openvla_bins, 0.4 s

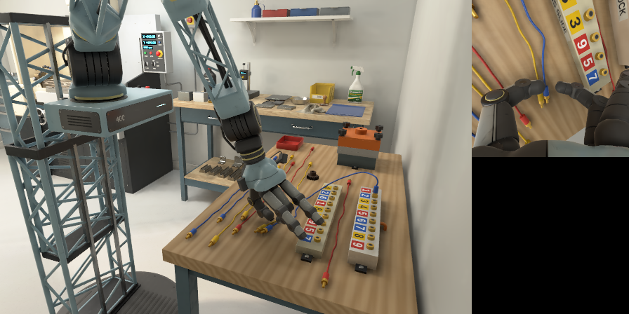R 105 165 832, 33 90 27, 55 5 -83, 17, tips 0 -21 158, 30 125 157, 0 19 160, -30 124 157. Base. Camera 1350, 0 -94 -35

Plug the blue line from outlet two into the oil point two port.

127 139 132 127 141 133 28 128 128 128 128 128 128 128 128 128 128 128 128 128 128 128
